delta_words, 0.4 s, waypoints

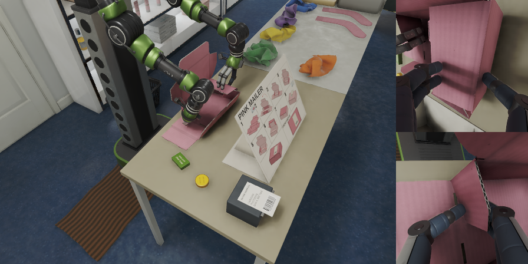R -74 819 860, -8 80 60, 59 -45 67, 0, tips 0 -3 142, 12 10 148, -12 13 147. L 86 758 997, -38 82 -42, 50 57 65, 58, tips 0 38 146, 12 -36 147, -12 -38 148. Base. Camera 1597, -4 73 68, 100 5 0

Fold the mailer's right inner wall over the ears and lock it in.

R down 10 away 2 tipaway 0t500501501i500489495m500490497 L right 6 up 4 away 6 tipnear 10 tipleft 8 close 7t500495499i500500500m500501499 B500500500
